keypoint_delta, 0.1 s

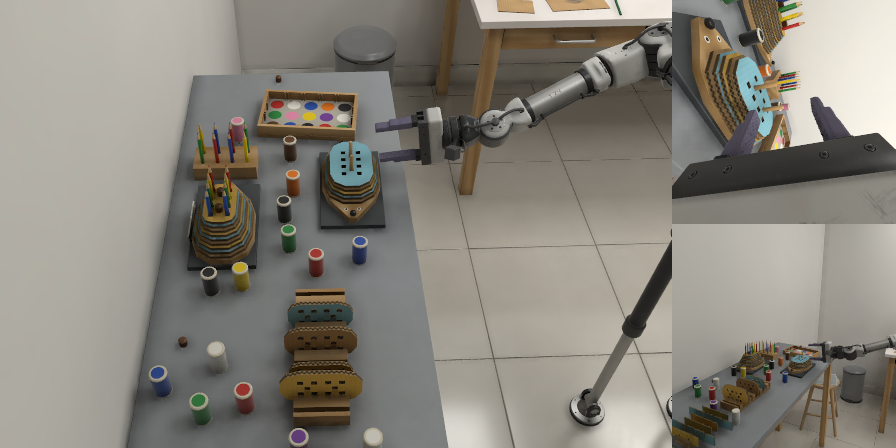R 96 913 1108, -99 16 -1, -16 -99 0, 68. Base. Camera 1032, 0 72 69, 100 0 0

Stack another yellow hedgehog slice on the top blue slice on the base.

R493481464508509509500520521 B500500500
